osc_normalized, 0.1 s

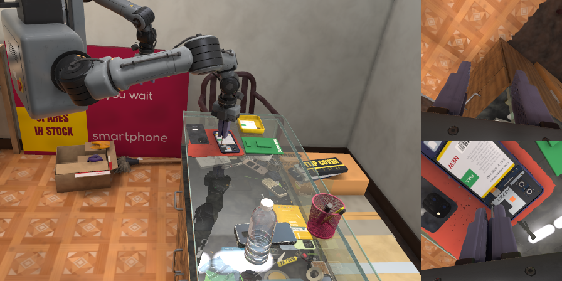R 550 -255 1024, 0 0 -100, 51 -86 0, 9. L 474 253 1062, 0 -1 -100, 100 0 0, 50. Base. Camera -258 -1244 1723, 52 69 -50, 82 -56 9

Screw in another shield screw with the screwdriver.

[-0.003, 0.004, 0.004, 0.003, -0.004, 0.355, 1.00, 0.000, 0.000, 0.000, 0.000, 0.000, 0.000, -0.07, 0.000, 0.000, 0.000]
